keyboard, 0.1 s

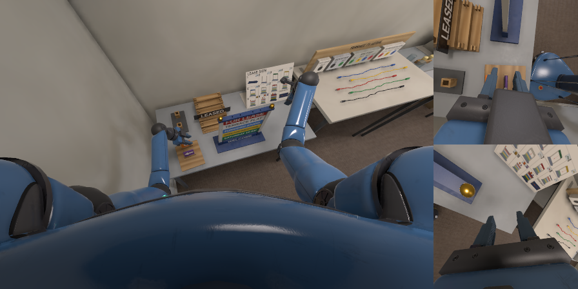R 420 643 597, 14 91 40, 43 -41 80, 46. L -173 807 415, 51 84 19, 24 8 -97, 36. Base. Camera 1039, 0 90 43, 100 0 0

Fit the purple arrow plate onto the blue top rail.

L> a6 f9 s4 k1 q2 l1
